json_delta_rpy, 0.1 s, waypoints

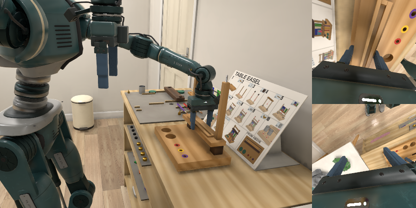R 302 -265 353, 0 0 -100, 0 100 0, 110. L 598 71 88, 1 0 -100, -96 -27 -1, 57. Base. Camera 411 -822 483, 1 94 -33, 100 1 4

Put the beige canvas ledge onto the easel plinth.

{"right": {"position": {"x": 0.3, "y": 0.9, "z": -0.4}}, "left": {"rotation": {"roll": -0.1, "pitch": 0.6, "yaw": -0.1}, "grip": 0.65}}
